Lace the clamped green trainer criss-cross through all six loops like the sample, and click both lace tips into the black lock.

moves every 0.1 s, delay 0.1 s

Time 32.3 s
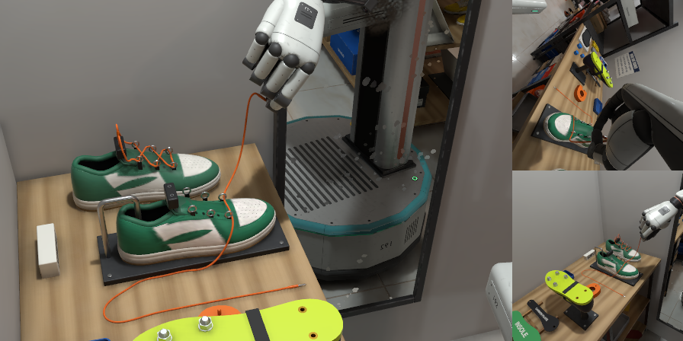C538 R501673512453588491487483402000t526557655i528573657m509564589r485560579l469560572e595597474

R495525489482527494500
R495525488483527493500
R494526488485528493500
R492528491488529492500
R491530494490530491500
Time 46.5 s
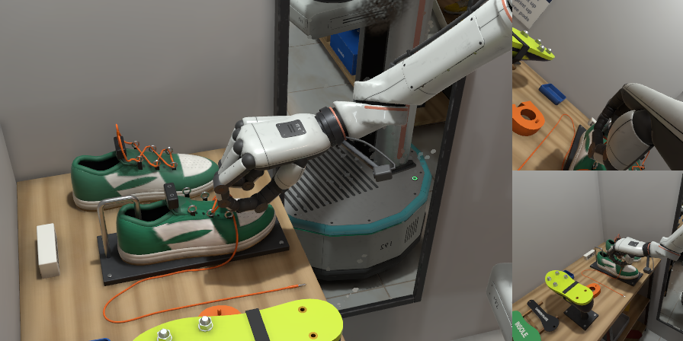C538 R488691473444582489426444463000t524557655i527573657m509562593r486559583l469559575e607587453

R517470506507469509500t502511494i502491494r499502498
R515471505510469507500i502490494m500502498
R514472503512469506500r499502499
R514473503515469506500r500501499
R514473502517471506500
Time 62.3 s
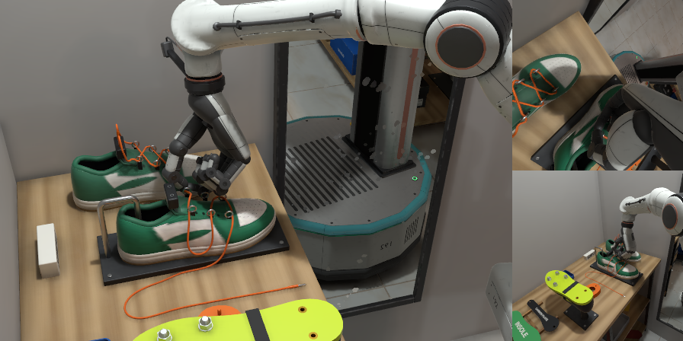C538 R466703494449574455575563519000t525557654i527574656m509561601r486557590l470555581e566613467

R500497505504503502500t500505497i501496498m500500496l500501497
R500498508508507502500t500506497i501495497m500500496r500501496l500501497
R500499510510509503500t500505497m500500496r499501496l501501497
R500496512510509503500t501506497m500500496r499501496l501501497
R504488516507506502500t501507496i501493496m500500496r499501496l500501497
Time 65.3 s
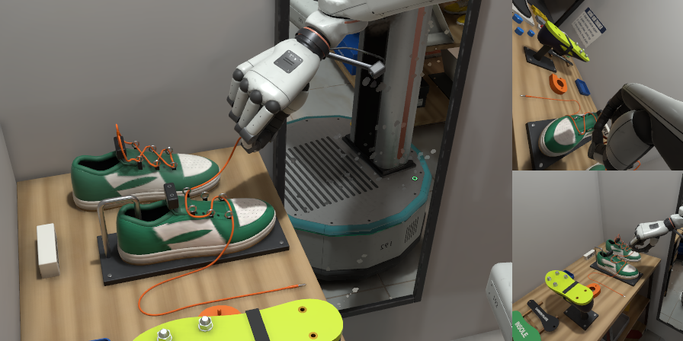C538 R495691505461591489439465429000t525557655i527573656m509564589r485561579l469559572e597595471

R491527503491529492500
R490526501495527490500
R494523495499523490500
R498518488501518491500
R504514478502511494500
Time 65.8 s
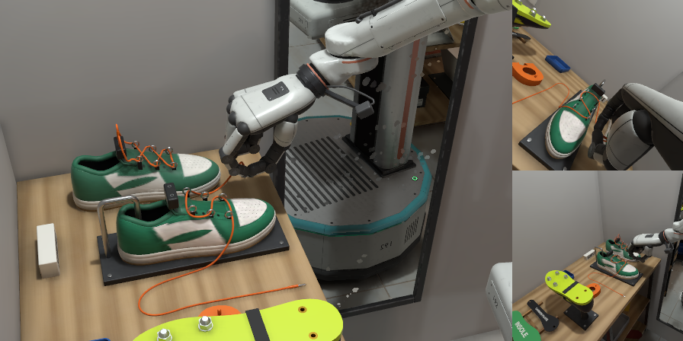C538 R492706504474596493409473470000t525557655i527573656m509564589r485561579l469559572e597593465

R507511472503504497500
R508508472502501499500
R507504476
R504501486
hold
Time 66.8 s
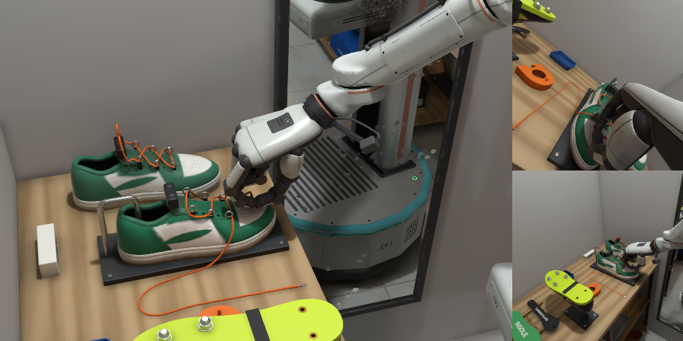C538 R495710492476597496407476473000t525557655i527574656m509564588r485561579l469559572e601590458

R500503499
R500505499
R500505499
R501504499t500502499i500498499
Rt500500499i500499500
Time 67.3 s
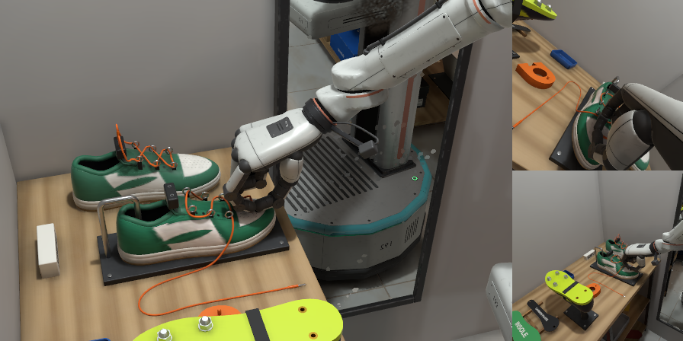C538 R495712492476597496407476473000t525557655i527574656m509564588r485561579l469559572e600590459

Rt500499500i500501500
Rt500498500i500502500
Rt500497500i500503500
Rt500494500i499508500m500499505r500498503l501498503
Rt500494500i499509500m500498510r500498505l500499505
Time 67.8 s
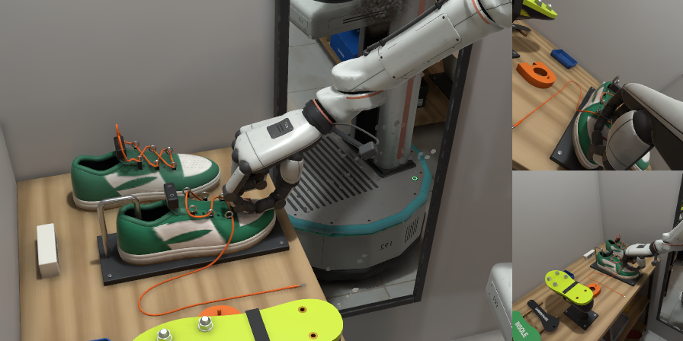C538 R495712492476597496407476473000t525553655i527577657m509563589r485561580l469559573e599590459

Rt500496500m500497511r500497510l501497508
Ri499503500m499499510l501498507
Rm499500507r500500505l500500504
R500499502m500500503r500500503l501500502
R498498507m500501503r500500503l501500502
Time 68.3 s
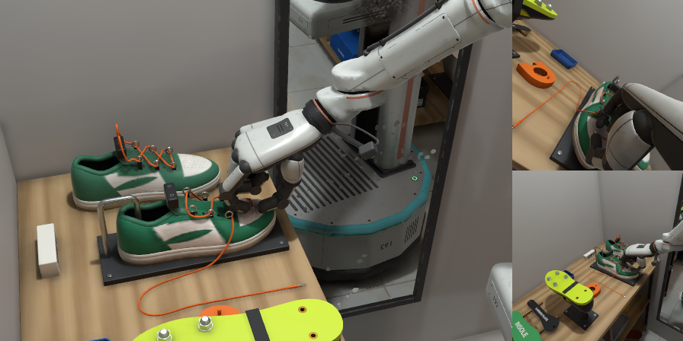C538 R495712492476597496407476473003t525549655i525585657m509561603r486558590l469557581e599590460

R497498510
R497498511r500499502l501500502
R498499509r500499502l501499502
hold
hold
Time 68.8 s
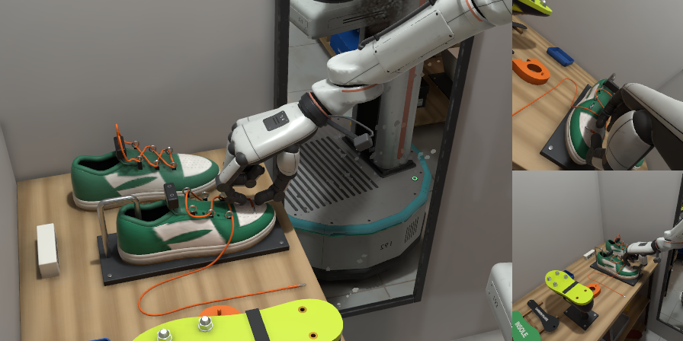C538 R493712497476597496407476473003t525549655i525585657m509562605r486557594l470555585e598592462

hold
hold
hold
hold
R502501500
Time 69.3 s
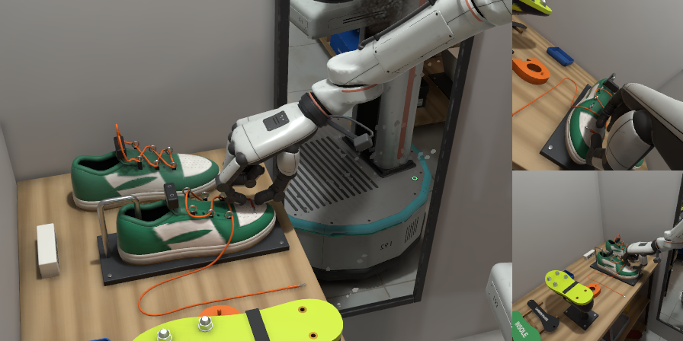C538 R493712497476597496407476473003t525549655i525585657m509562605r486557594l470555585e598591462

R503502501t500503500i501497500
Rt500505500i501495500
hold
Rt500504500i500496500
Rt500503500i500496500
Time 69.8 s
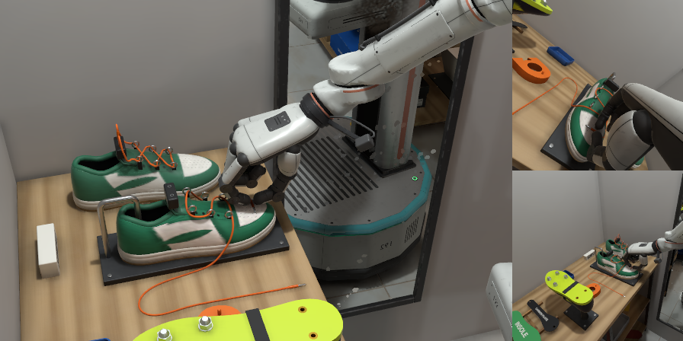C538 R494713497476597496407476473000t525553655i526580656m509562605r486557594l470555585e598592462

Rt500503500i500496501
Rt500503500i500496501
Rt500504500i500496501
Rt500504498i500497498r500500499l500500499
Rt501512493i502489493m500500496r500501496l500501497
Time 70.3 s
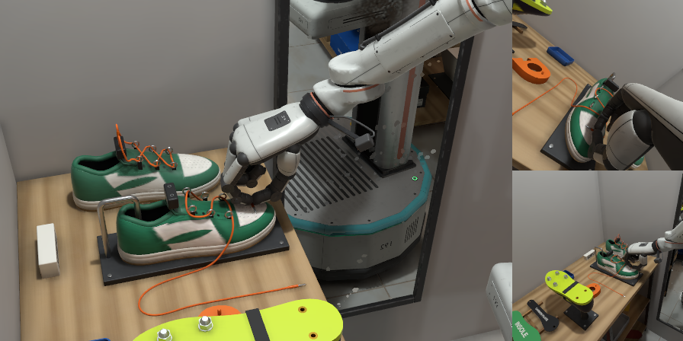C538 R494712497476597496407476473000t525557655i526576657m509562605r486557594l470555585e598591462

Rt503519488i504482488r500500496l501500496
Rt503520488i504480487m500500495r500500496l501501496
Rt503520488m500500495r500500496l501501496
R501499499r500500496l501501496
R501490499m500500496r500501496l501501497
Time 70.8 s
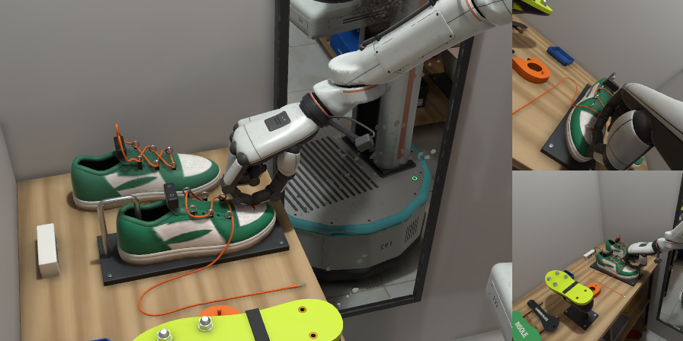C538 R494713497476597496407476473000t525558654i527576656m509562598r486557587l470557578e598591462

R500477500t503521488m500500496r500501496l500501497
R500464503500497500500
R499456505500494500500m500500496r500501496l500501497
R499452506499490499500i504479487m500500496l500501497
R499451507499488498500
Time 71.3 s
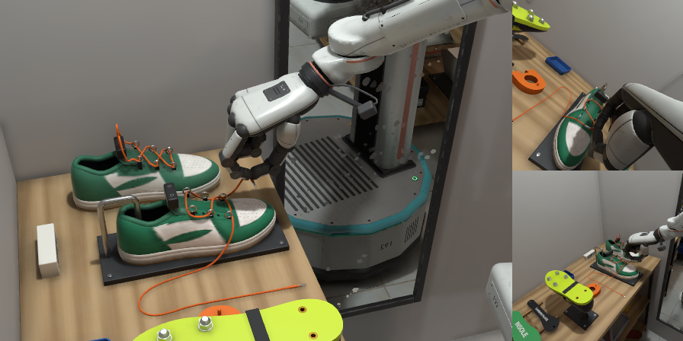C538 R494694499477597494409476465000t525558654i527576657m509562592r486558582l469558574e603589458

R499451508499487497500m500501497r499502498l500501498
R499451508499487497500
R499452508499489498500
R500451507499491499500
R500451507499494499500
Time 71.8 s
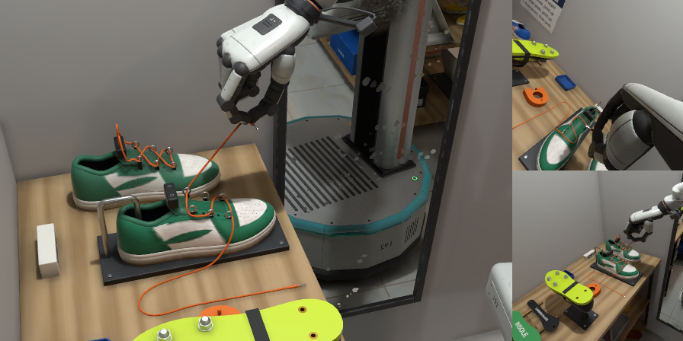C538 R494667503482598490418479447000t525558655i526575657m509563589r486560580l469559572e601590461

R500453507
R500457506
R501463505
R501473504
R501482502
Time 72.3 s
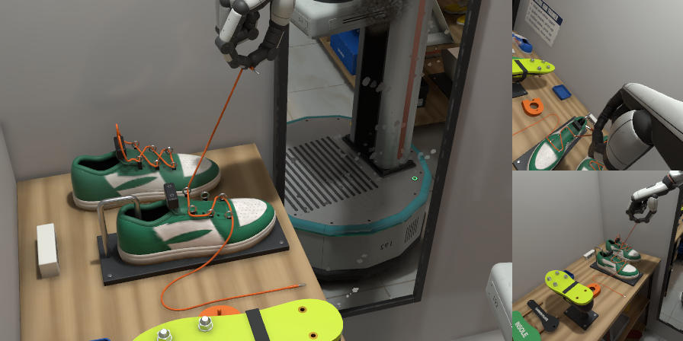C538 R494646506483598489419480445000t525558655i526575657m509563589r486560580l469559572e601591463

R500491501
R500497500
hold
hold
hold
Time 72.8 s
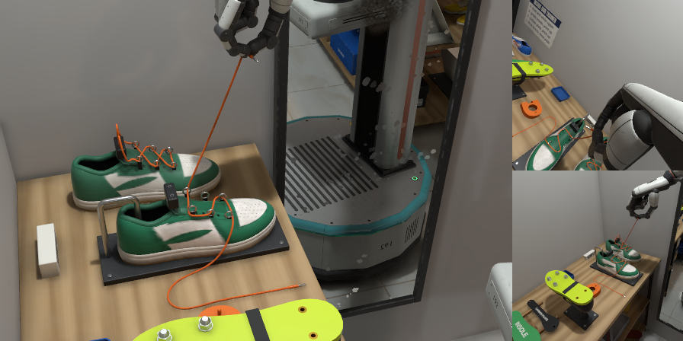C538 R493644507483598489419480445000t525558655i526575657m509563589r486560580l469559572e600591463

hold
hold
R500500499
R494508495
R487516491501499501500
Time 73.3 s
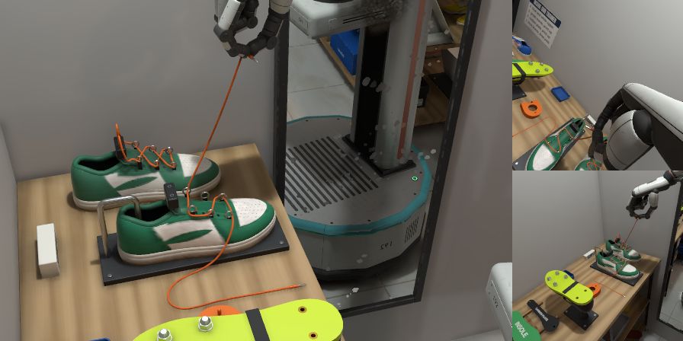C538 R492645506483598488419479445000t525558655i526575657m509563589r486560580l469559572e600591463

R483519489506499503500
R484518489511500507500
R486516488517499511500
R488515487520498513500
R489514487521498515500
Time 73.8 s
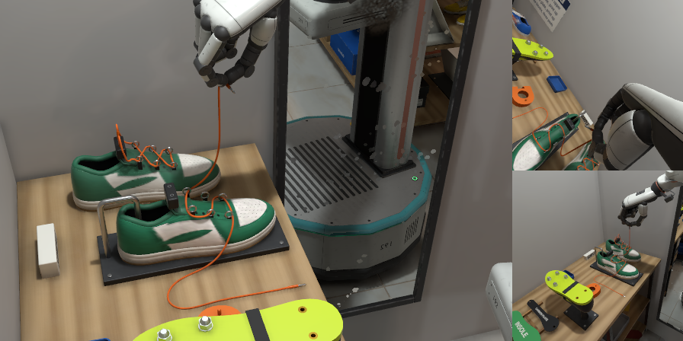C538 R482656502470595510423482439000t525558655i526575657m509563589r486560580l469559572e603588456

R490514489521497516500
R492513490520497516500
R493512491518497515500
R494512492517497514500
R495511493515498513500
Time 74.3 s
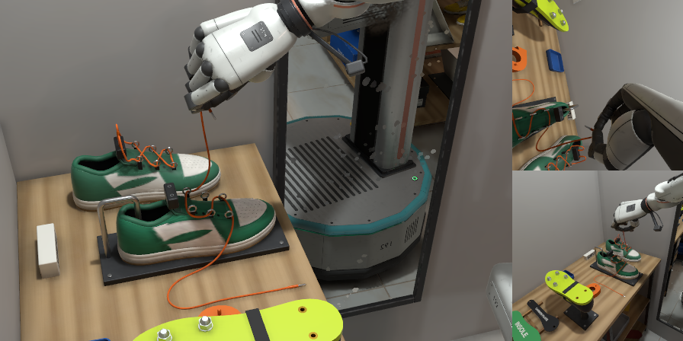C538 R475662498445575538431486429000t525558655i526575657m509563589r486560580l469559572e612585447

R495511493513498512500
R495512493512497512500
R495512494512497512500
R495511494512497512500
R494513492512496513500
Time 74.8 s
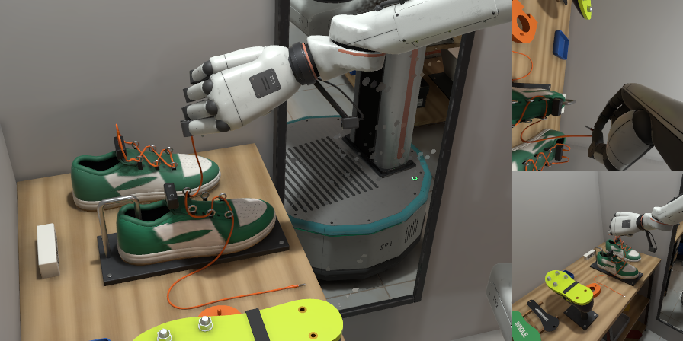C538 R471667495430550550437489423000t525558655i526575657m509563589r486560580l469559572e613585445

R492515492513495514500
R490517492514495516500
R488520491514495518500
R488522491513496517500
R488522492511497514500
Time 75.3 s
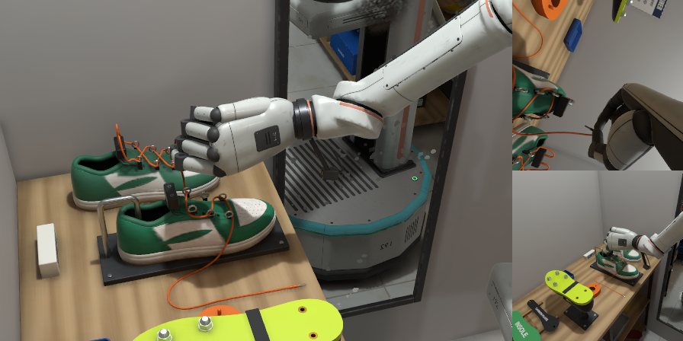C538 R464675491416515552446493416000t525558655i526575657m509563589r486560580l469559572e598589452

R489522493507498510500
R492523496
R496518497
hold
hold
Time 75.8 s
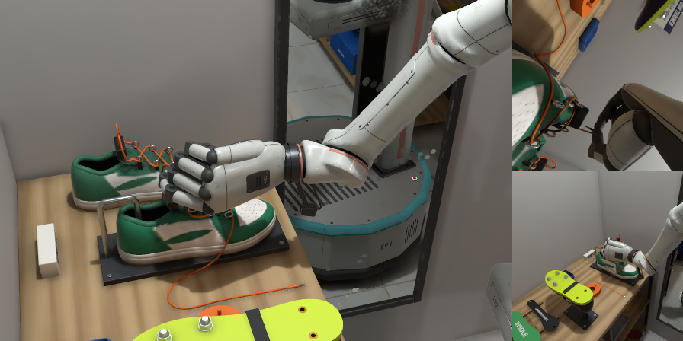C538 R460684489415504552448494415000t525558655i526575657m509563589r486560580l469559572e586595458

R501499500
hold
hold
hold
hold
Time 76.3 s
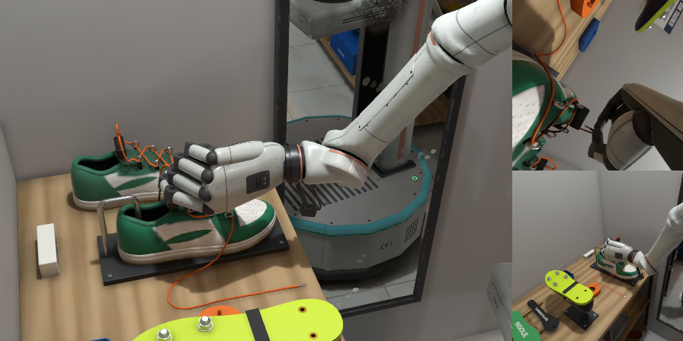C538 R460684489414504552448494415000t525558655i526575657m509563589r486560580l469559572e586595458

hold
R500501500
R500503501501500500500
R501503501
R501502500
R501502500
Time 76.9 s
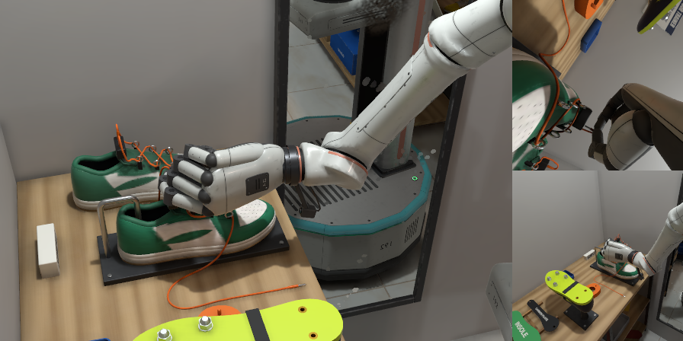C538 R460686489414504552448494415000t525558655i526575657m509563589r486560580l469559572e585596458

R501502500
R501502500
R501503500
hold
hold
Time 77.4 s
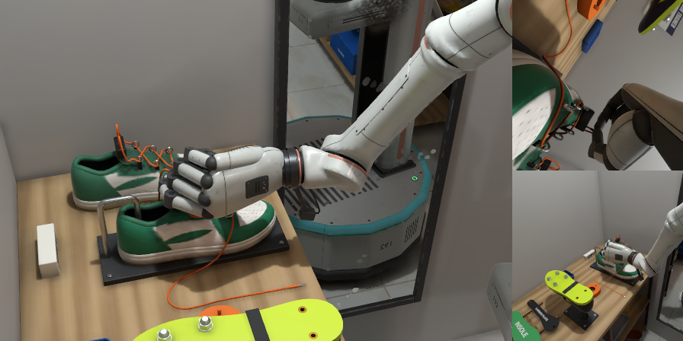C538 R460687489414504552448494415000t525558655i526575657m509563589r486560580l469559572e584597459

hold
R502503500
R502505500
R502507500
R502507500
R502509500
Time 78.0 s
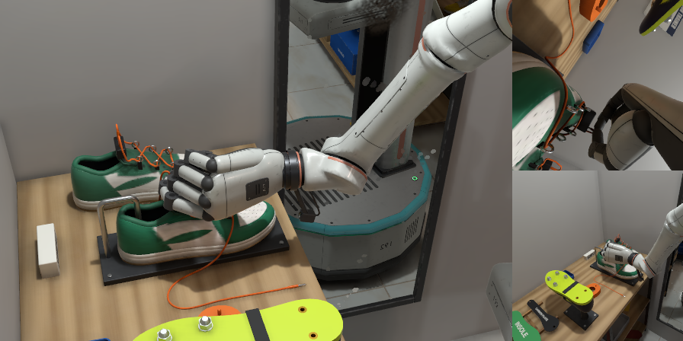C538 R460688489414503552448494415000t524558655i526576657m509563589r486560580l469559572e583597459

R502511500
R502512500t505522487i505478486m500501500r500501499
R502513500
hold
hold
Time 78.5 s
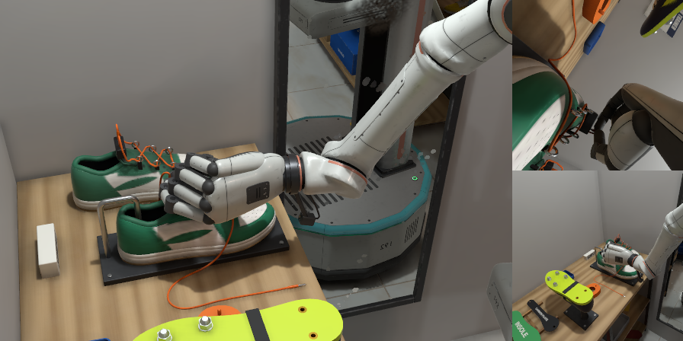C538 R460690489414503551449494414000t519559655i526576658m509564589r486561579l469559572e581598460

hold
R502509501
hold
R502508501
R502506501
R502503501
R502501501t508520488i505479486
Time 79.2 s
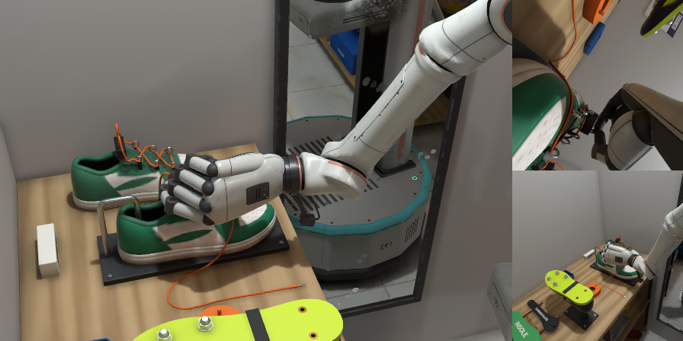C538 R460690489414503551448494415000t519559655i526576658m509564589r486561579l469559572e582598460

R502500501t504510495i502489494
Rt499500500i500500501
Rt500499500i500501500
Rt500498500i500502500
Rt500498499i500502499
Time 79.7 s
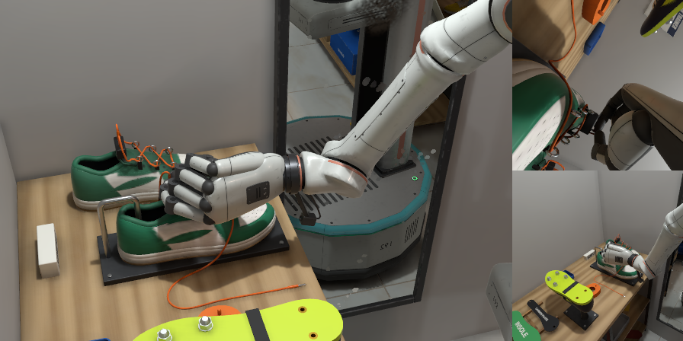C538 R460690489414504552448494415000t519558655i526577658m509564589r486561579l469559572e582598460

Rt500496499i499503499
Rt502491500i499508499m500498507r500499502l500499502
Rt504489500i499509499m500498510r500497509l501497507
Rt504492500m500499507r500498507l501498505
Rm500500503l501498508
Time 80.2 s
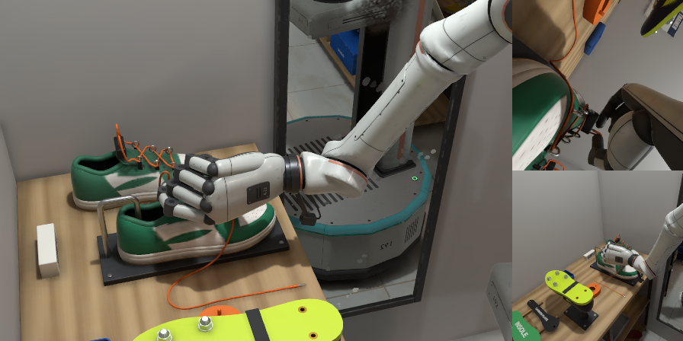C538 R460690489414504552448494415007t523546655i525587657m509562597r486558586l469557577e582598460

Rm500500503r500498505
Rt501500500l501499506
R503496499m500500503r500498504l501500503
R506490497m500500503r500500503l501500502
R509486495m500500503
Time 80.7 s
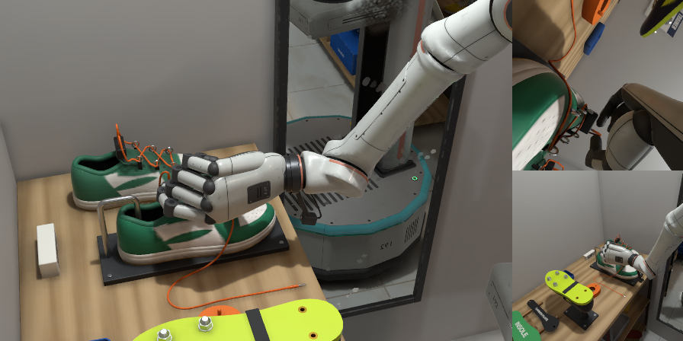C538 R461688488414504552448494415008t524546654i525588657m509562601r486556592l470556584e584597459

R509485495m500500503r500501502
R506490497m500500503
R503495499
hold
hold
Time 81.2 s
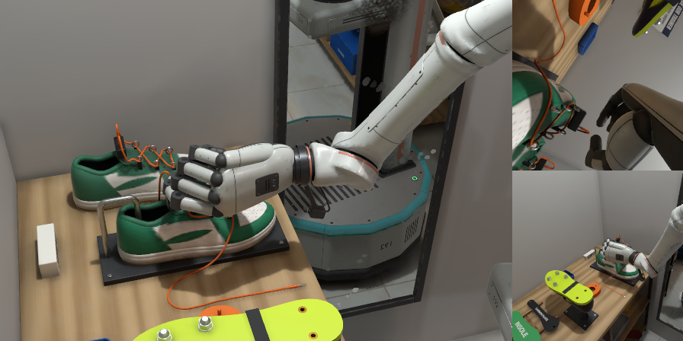C538 R464684487414504552448494415008t524546654i525588657m509561605r486557594l470556584e588594456

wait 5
R495499503t500503500i500497500
R490498505t500505500i500495500
R488498506i501495500
R490499506t500503500i501495500
R494500504t500502500i501495500
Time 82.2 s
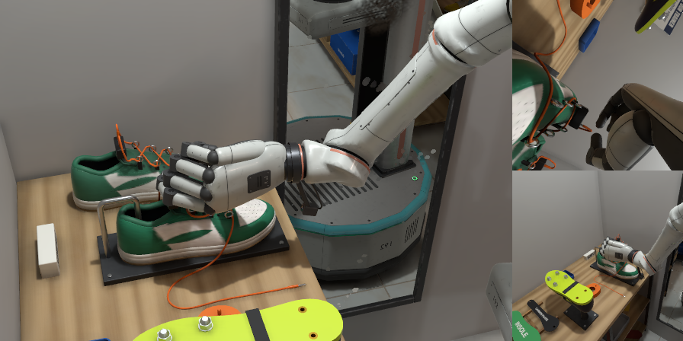C538 R460684489414504552448494415002t524550654i525584657m509561605r486557594l470556584e586595457

Rt500502500i500495500
R501501499t500503500i500495500
R501503499t500504500i500495500
R501504500t500504500i501495500
R501504500t500504500i501495499
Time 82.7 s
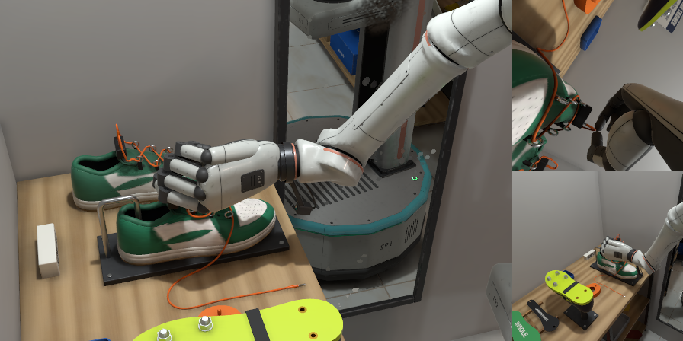C538 R458685490414504552448494415000t524554655i526577657m509561605r486557594l470556584e584596459

R501505500t500504500i501494499
R501506500t501505500i500499499
R501507500t502503498i501495497
R502508500t503512493i502487492m500500497r500501497l500500497
R502508500t505519488i504479486m500499495r500500496l501500496
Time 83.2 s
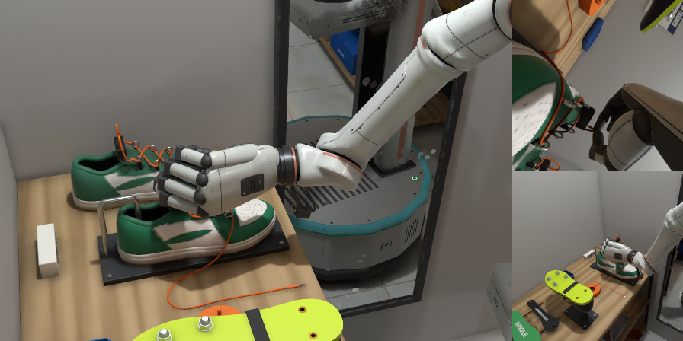C538 R458687490414503552448494415000t522556655i526576658m509561605r486557594l470556584e583597459

R502510500t506522487i505477485r500500496
R501511500i505478485m500500495r500500496l501501496
R502512500500500499500t506520489m500500495r500500496
Rr500500496l501501497
R502509502m500500496r500501496l500501497
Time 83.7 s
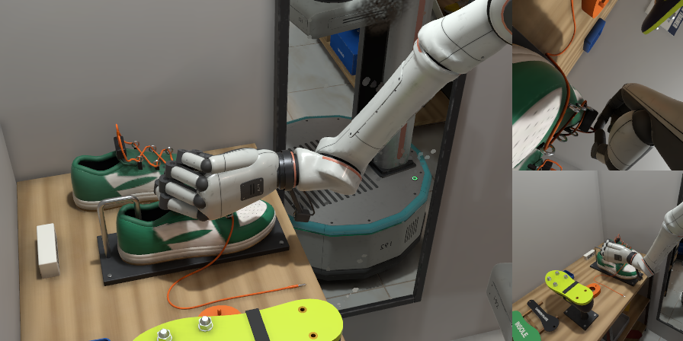C538 R458688489414503551449495414000t520560653i527574657m510561597r486557587l470557578e581598460

Rm500500496r499501496l500501497
Rm500500496r499501496l500501497
R502508502m500501496r499501496l500501497
R502505502
R502501502m499502498r500502498l500501498
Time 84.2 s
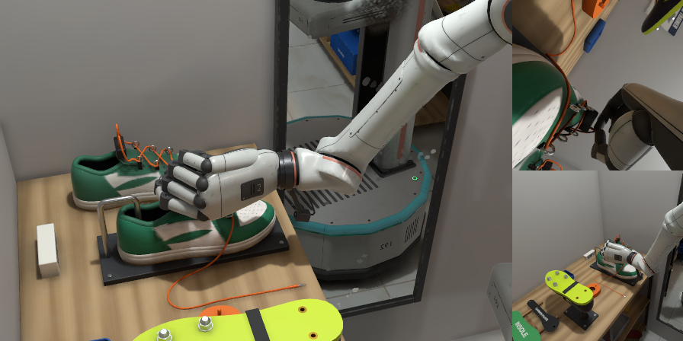C538 R458688490414503551449495414000t520560653i527574657m510562591r486558581l469558574e582598460

R502497502m499502498r500502499
R503494501t507518490i505479486m500502499
R507492498t505511494i503487491m500500503r500500502l501499502
R511491496t503497499i500502497m500500506r500498509l501499505
R513492494t502487502i498514500m500498514r500498508l502496509
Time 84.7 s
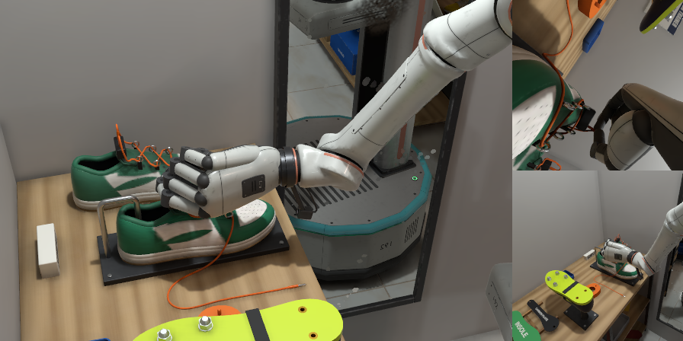C538 R459687489414504552448495415000t522559654i527572656m509564589r486560580l469559573e584596458

R512494494t502485503i498515501m500499508l501497509
Rt501489502r500500503
R502499499t500496500m499500503r500500503
Rr500500503l500500502
Rr500500503
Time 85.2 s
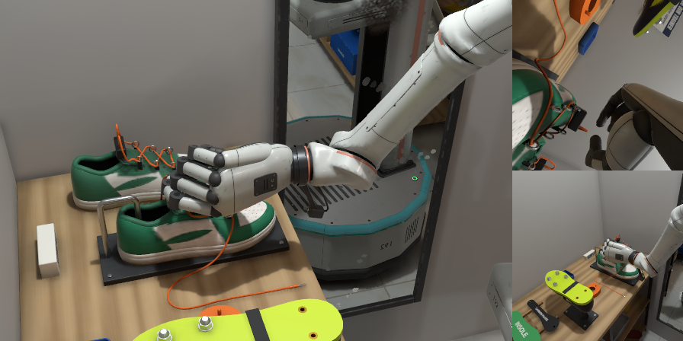C538 R463684487414504552448495415008t524545655i525588657m509562602r486558590l470555583e588594457

Rm500500503r500500503
Rr500499502
R503498499
R512490494497497495500
R522483488494495489500
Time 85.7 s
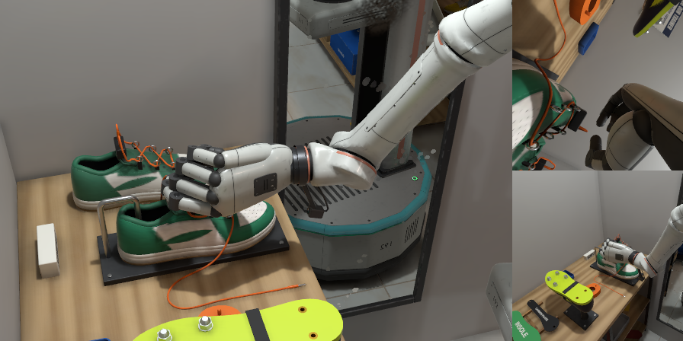C538 R464684486414505551449495414008t524545655i525588657m509561605r486557594l470555585e591592455

R529484485492494483500
R530491486491493480500
R528499489491493479500
R525505491491493478500
R523509493491493477500
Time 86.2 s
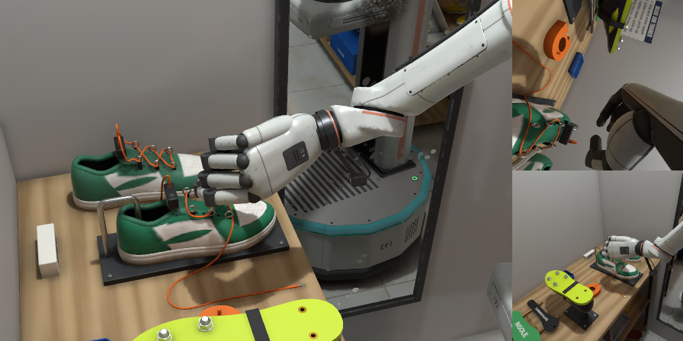C538 R478682478416540536459496409008t524545655i525588657m509561605r486557594l470555585e612585446

R523510493492493476500
R522510492492493476500
R521511491493493475500
R521515491493492473500
R520518490494492473500
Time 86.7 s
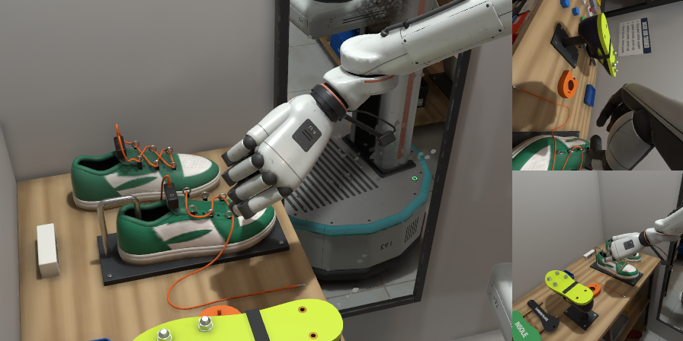C538 R492689472438577517470498405008t524545655i525588657m509561605r486557594l470555585e611585447

R517523490495493473500
R514528490495493473500
R511533490496493474500
R511537489497493476500
R511537489497494480500
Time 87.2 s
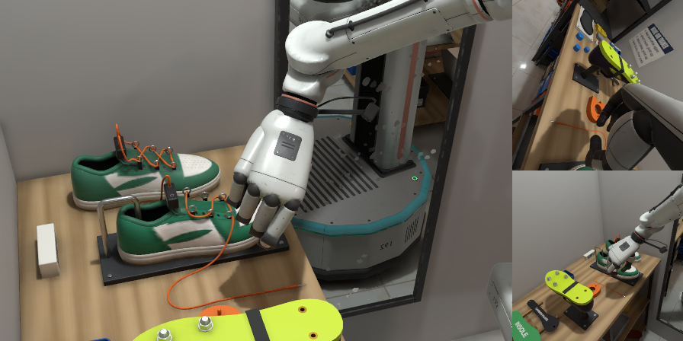C538 R502705466481598503483500401008t524545655i525588657m509562605r486557594l470555585e591592456

R511534489498496485500
R511529490499498492500
R510524492500499497500
R508516495
hold
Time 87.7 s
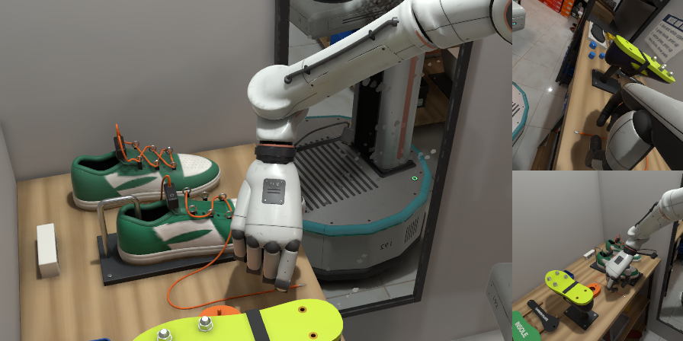C538 R508722461501600500489500401008t524545655i525588657m509562605r486557594l470555585e582598459

hold
hold
hold
R503506501500502500500
R505513502500503500500
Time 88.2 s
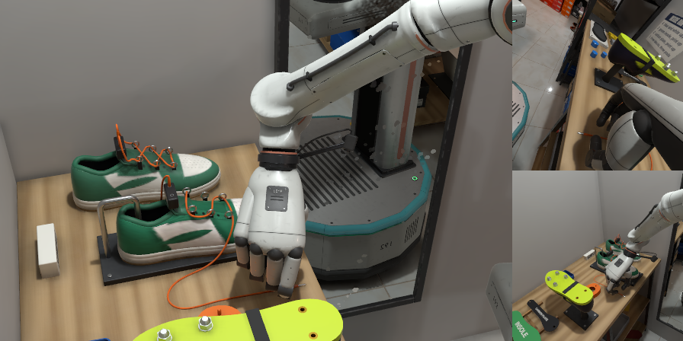C538 R509724461500600500487500401008t524545655i525588657m509562605r486557594l470555585e582598459

R504515502
R502511501
R501505500
R501501500
Rt500503500i500498501
Rt500505500i500496501
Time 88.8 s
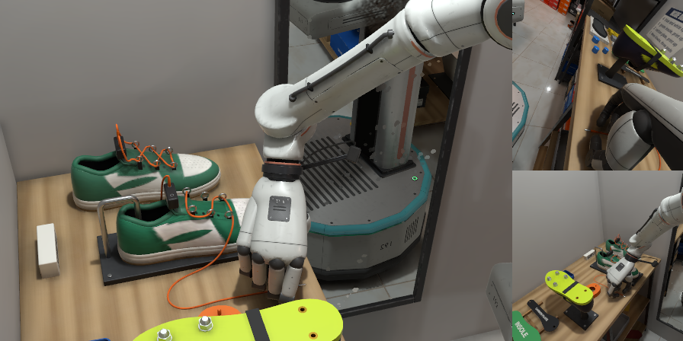C538 R510728461500600500486500401008t524545655i525588656m509562605r486557594l470555585e580599460

hold
Rt500504500i500495500
Ri500495500
Rt500502500
Rt500503500i500496501
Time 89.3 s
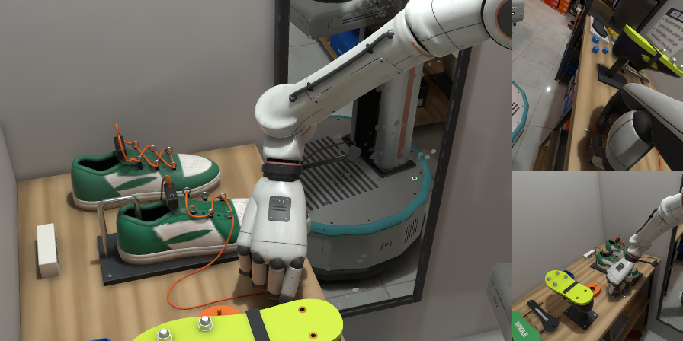C538 R510728461500600500486500401000t524551655i526582656m509562605r486557594l470555585e580599460

Rt500504500i500496501
Rt500504500i500496501
Rt500504500i501495501
Rt500504499i501495500m499500500
Rt500500499i501500500
